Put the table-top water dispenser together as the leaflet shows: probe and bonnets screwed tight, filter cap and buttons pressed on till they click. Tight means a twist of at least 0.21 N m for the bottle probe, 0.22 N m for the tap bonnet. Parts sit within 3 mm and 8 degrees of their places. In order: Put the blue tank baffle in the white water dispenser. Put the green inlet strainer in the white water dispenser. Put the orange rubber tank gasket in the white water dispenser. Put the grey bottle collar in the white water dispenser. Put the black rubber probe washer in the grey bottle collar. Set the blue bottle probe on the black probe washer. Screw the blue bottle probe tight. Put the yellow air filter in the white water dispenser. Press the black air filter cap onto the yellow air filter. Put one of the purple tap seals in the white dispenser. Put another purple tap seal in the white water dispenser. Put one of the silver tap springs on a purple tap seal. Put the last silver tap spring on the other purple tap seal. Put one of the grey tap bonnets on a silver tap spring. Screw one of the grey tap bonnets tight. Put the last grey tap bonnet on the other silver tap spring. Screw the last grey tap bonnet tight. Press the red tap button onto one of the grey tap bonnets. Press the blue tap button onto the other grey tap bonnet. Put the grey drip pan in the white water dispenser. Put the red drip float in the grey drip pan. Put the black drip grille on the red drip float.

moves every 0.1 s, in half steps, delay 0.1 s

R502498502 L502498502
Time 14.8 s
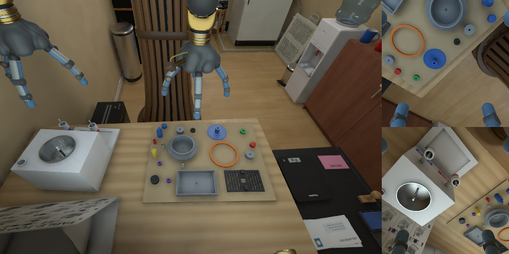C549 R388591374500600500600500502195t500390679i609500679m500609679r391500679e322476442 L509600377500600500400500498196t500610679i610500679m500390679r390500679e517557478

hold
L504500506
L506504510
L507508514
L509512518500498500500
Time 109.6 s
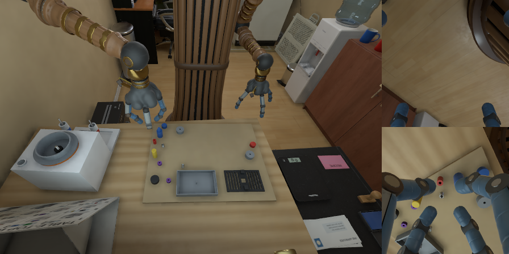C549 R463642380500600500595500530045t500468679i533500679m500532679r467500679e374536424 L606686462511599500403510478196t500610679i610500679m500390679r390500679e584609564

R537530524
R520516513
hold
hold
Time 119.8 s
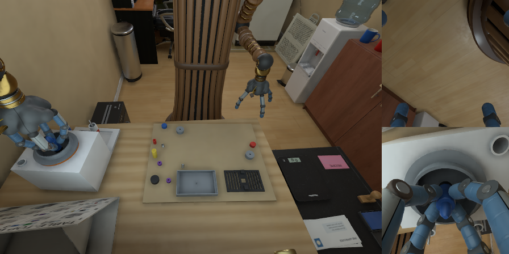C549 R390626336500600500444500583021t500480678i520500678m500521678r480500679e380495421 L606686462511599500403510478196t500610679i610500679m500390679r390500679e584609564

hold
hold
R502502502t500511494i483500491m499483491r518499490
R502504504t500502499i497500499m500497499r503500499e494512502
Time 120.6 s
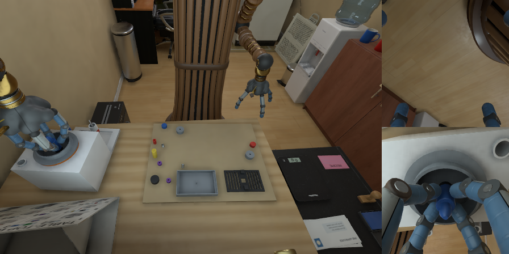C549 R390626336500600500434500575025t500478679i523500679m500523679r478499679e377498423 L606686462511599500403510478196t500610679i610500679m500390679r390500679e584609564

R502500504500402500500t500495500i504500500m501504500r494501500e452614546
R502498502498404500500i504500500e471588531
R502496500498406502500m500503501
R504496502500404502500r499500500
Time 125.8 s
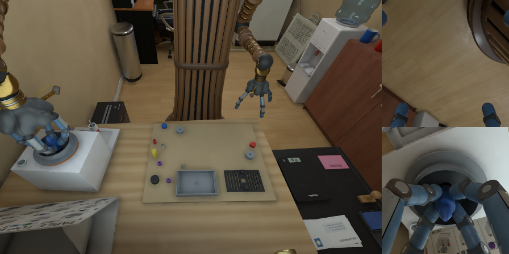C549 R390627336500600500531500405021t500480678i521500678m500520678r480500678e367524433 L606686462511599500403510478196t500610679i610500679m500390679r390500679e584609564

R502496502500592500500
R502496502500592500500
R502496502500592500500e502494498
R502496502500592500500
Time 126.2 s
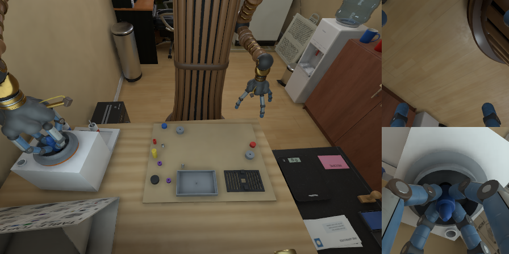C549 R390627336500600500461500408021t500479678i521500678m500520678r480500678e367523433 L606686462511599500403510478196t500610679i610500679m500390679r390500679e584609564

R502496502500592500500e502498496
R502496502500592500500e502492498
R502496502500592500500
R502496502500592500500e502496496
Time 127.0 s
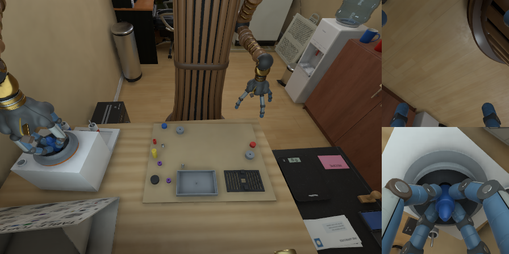C549 R390627336500600500403500525021t500479678i520500678m500520678r480500678e368521432 L606686462511599500403510478196t500610679i610500679m500390679r390500679e584609564

R502496502500592500500e502492498
R502496502500592500500e504484496
R502496502500580502500e510466488
R502496502500544502500e510468488
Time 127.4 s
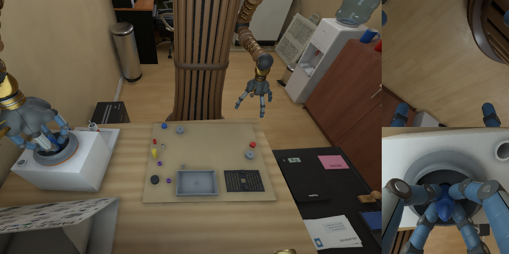C549 R390627336501600500442500582021t500479678i520500678m500520678r480500678e368518431 L606686462511599500403510478196t500610679i610500679m500390679r390500679e584609564

R502496502500514500500
hold
hold
hold
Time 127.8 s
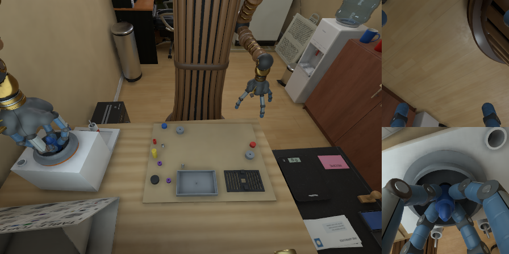C549 R390627336500600500453500588021t500479678i520500678m500520678r480500678e369514430 L606686462511599500403510478196t500610679i610500679m500390679r390500679e584609564

Rt500518489i473501484m501472483r528500482
hold
R502494502
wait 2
R502496502t500512493i482500490m500481489r519500489
R502498502500498500500t500503499i496500498m500495498r505500498
R502498502500492500500t500499500i501500500m500501500r499500500
R502498502500480500500t500499500i501500500m500501500r499500500
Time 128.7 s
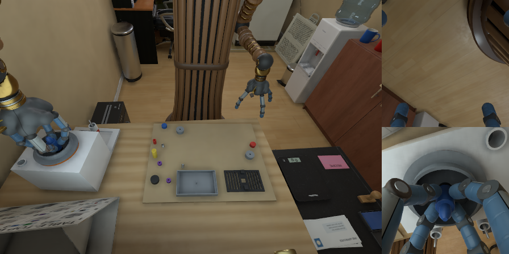C549 R390627336500600500452500588023t500479678i521500678m500521679r479500679e369514429 L606686462511599500403510478196t500610679i610500679m500390679r390500679e584609564

R502500502500450500500t500498499i502500499m500502499r498500499e492534510
R502500504500422500500t500498499i502500499m501502499r498500499
R502498504498410500500t500496500i504500500m501503500r497501500
R504496502498408500500e498510502
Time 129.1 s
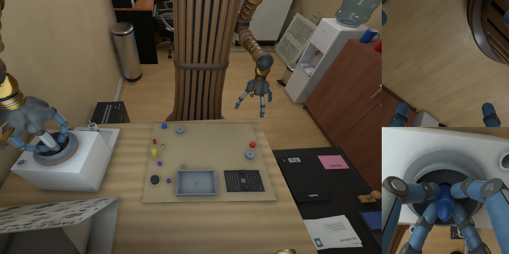C549 R389627337500600500419500558028t500476678i524501678m500523678r476500678e368519431 L606686462511599500403510478196t500610679i610500679m500390679r390500679e584609564

R502498502500408500500m500504500r497500500
R502498500500408500500m500503500e502506496
R502498502500408500500i501499500r498500500
R502496502500408502500
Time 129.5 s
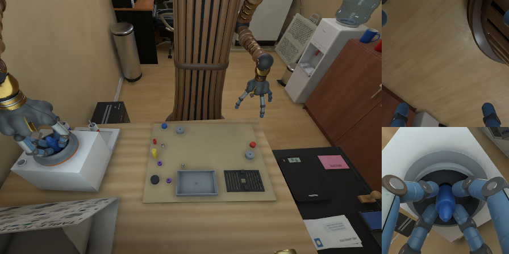C549 R390627336500600500400500490034t500473678i527501678m500527678r474500678e367521432 L606686462511599500403510478196t500610679i610500679m500390679r390500679e584609564

R502498502500408500500t500499500e500510500
R502498502500408500500
R502496502500410500500e500502502
R502498502500410500500
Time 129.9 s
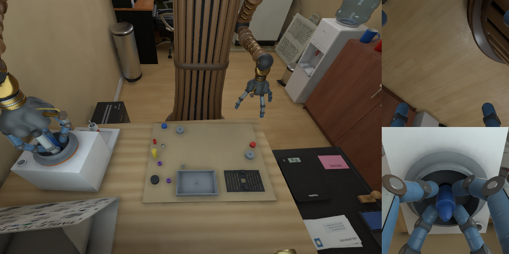C549 R390627337500600500432500427035t500473678i527500678m500528679r473500678e367523432 L606686462511599500403510478196t500610679i610500679m500390679r390500679e584609564

R502496502500408500500e500506502
R502498502500408500500
R502496502500408500500e500504498
R502498502500408500500
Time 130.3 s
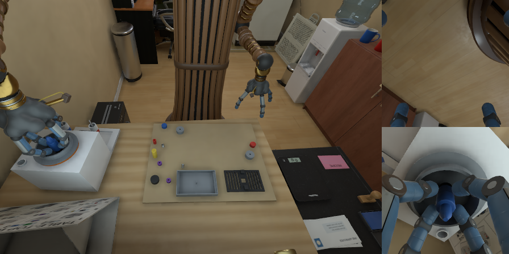C549 R390627336500600500496500400036t500472678i527500678m500528679r473500678e367524433 L606686462511599500403510478196t500610679i610500679m500390679r390500679e584609564

R502498502500408500500e500500498
R502498502500410500500
R502496502500410500500
R502498504500408500500e500506500
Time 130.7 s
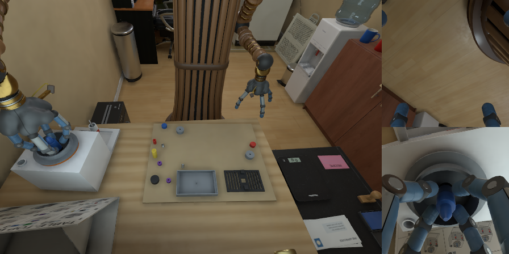C549 R390627336501600500562500422036t500472678i527500678m500528679r473500678e367524433 L606686462511599500403510478196t500610679i610500679m500390679r390500679e584609564

R502498502498408500500
R504496500498408500500e500502500
R502498502500408502500
R502496502500408502500e502502496
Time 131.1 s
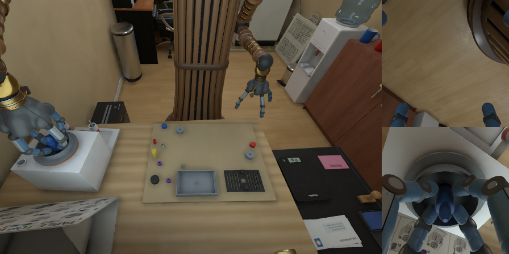C549 R390627337501600500598499482036t500472678i527500678m500528679r473500678e367526433 L606686462511599500403510478196t500610679i610500679m500390679r390500679e584610564

R502496502500408500500
R502498502498408500500e500504498
R502498502498410500500
R502496502500410500500e502498496
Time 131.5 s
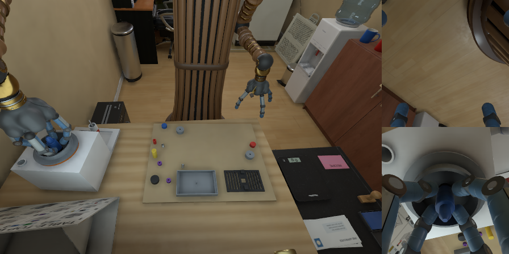C549 R390627337500600500586500551036t500472678i527500678m500528679r473500678e367526433 L606686462511599500403510478196t500610679i610500679m500390679r390500679e584610564

R502496502500408500500
R502498502500408500500
R502500502500408500500e500506502
R502498502500410500500i499500500m500499500r501500500
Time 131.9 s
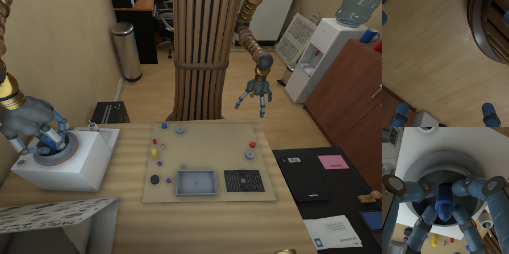C549 R390627336500600500532500595036t500472678i527500678m500528679r473500678e366527434 L606686462511599500403510478196t500610679i610500679m500390679r390500679e584609564

R504496502500438500500t500504500i496500500m500496500r504500500e502498496
R502498502498472500500
R502498502i496500500m500495500r504500500
R502498504500498500500t500504501i496500500m500495500r504500500
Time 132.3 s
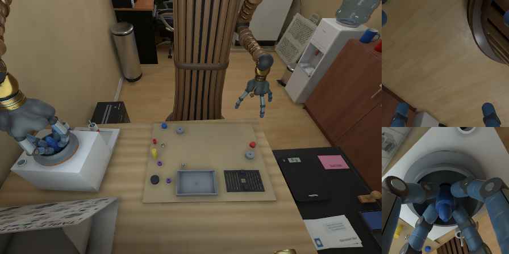C549 R389627336500600500493500600029t500476678i524500679m500525679r476500679e367526434 L606686462511599500403510478196t500610679i610500679m500390679r390500679e584609564

Ri496500500m500495500r504500500
R502498502500504500500t500499500i495500500m500495500r500499500
R502498502500534500500t500505497i492500496m500492496r508500496
R502498502500570500500t500513492i482500489m500481488r519500489e500500500
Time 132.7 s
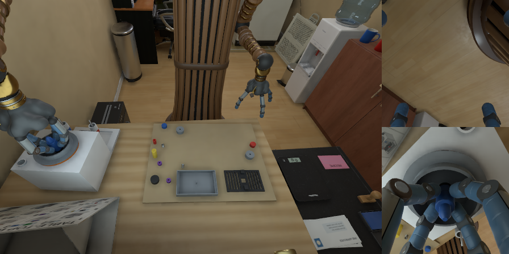C549 R389627337500600500498500600025t500477679i522499680m500521680r477500679e366527434 L606686462511599500403510478196t500610679i610500679m500390679r390500679e584609564

R502498502500588500500t500520489i473502482m499473482r529500482 Le500504498
R502496502500592502500t500519489m499473482
R502496500500592502500r527499483
R502496502500592500500e502500496
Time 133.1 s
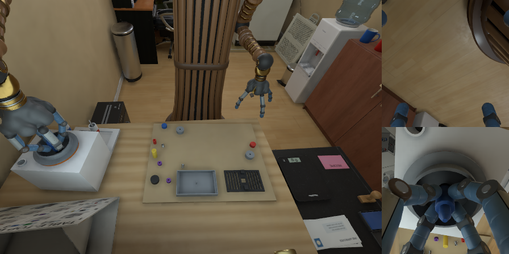C549 R390628336500600500560500580021t500479678i520499678m501520678r479501678e367526434 L606686462511599500403510478196t500610679i610500679m500390679r390500679e584609564

R502496502500592500500m498473483
R502496502500592500500e502500494
R502496502500592500500
R502496502500592500500e502494496
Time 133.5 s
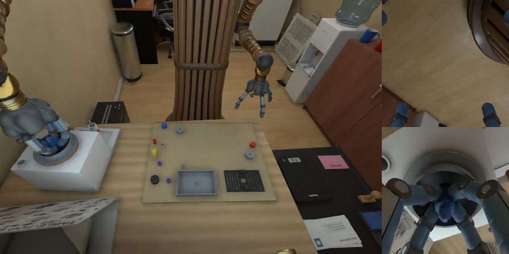C549 R390628336500600500598500521021t500479678i520499678m501520678r479501678e367526433 L606686462511599500403510478196t500610679i610500679m500390679r390500679e584609564

R502496502500592500500
R502496502500592500500r527497484
R500496502500592500500e502498496 Le500504498
R500496502500592500500
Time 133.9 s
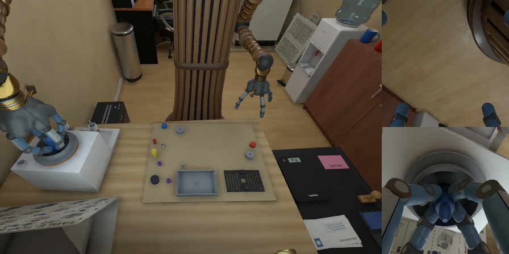C549 R390628336500600500587500451021t500479678i520499678m501520678r479501678e367526433 L606686462511599500403510478196t500610679i610500679m500390679r390500679e584609564

R500496502500592500500e502494494
R500496504500592500500
R502496504500592500500i474503484m497473483
R502496504500592500500e500496496
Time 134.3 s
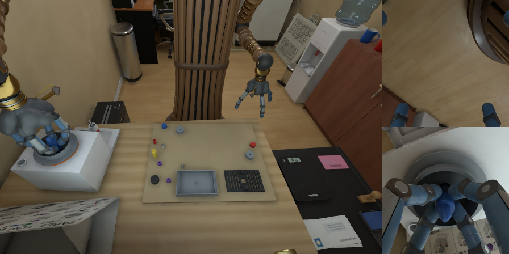C549 R390628336500600500534500406021t500479678i520499678m501520678r479501678e367524433 L606686462511599500403510478196t500610679i610500679m500390679r390500679e584609565

R502496504500592500500
R502496504500592500500e500498494
R502496504500592500500
R502496504500592500500e500498496
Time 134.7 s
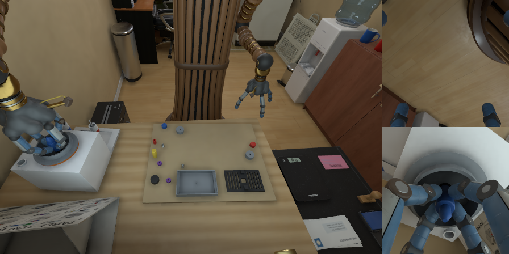C549 R390628336500600500464500407021t500479678i520499678m501520678r479501678e367524433 L606686462511599500403510478196t500610679i610500679m500390679r390500679e584609564

R502496504500592498500t500517490m497473482r527496483e504494494
R502496504500592500500
R502496504500592500500e502496496
R502496504500592500500
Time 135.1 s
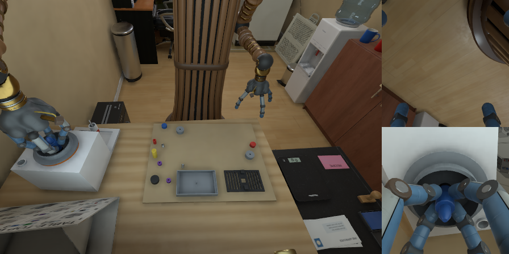C549 R390628336500600500412500453021t500479678i520499678m500520678r479501678e367523432 L606686462511599500403510478196t500610679i610500679m500390679r390500679e584610565

R502496504500592500500e502496496
R502496504500592500500
R502496504500592500500e502490498
R502496504500592500500i474504483m496473483
